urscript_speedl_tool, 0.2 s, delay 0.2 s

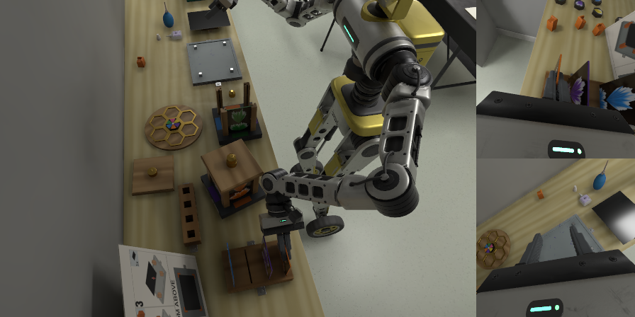R -115 716 1154, -70 71 13, 18 0 98, 54. L 125 857 235, 15 64 -75, -98 0 -19, 2. Base. Camera 972, -1 84 54, 100 1 0

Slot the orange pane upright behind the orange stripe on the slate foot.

speedl(in_tool([0.000, 0.000, 0.000, 0.00, 0.00, 0.00]), a=5) # right
rq_move(129) # right
speedl(in_tool([0.043, -0.001, -0.034, 0.00, 0.00, 0.00]), a=5) # left
rq_move(254) # left
set_base([0.000, 0.000, 0.00])
